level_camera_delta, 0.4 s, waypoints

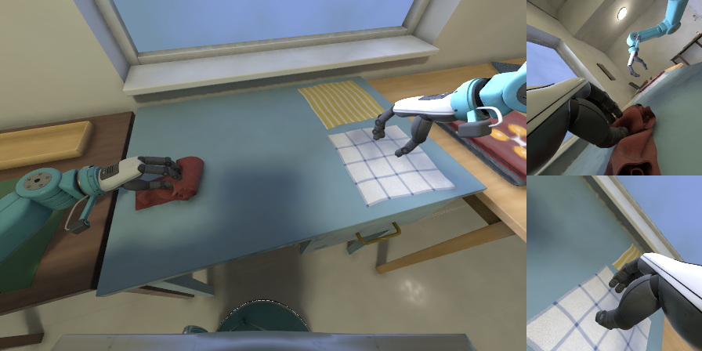R 294 306 313, 0 100 0, -42 0 91, 46, tips 15 17 124, 21 77 125, 4 78 125. L -223 378 259, 68 68 27, -64 73 -25, 17, tips 15 -31 124, 21 -62 125, 4 -63 125. Base. Head 0 54. Camera 1210, 0 81 58, 100 0 0

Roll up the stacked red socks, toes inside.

R500500500500500500501t500500500i500500500m500500500 L483482493500500500489t501494498i499504499m500502499 B500500500 E501500
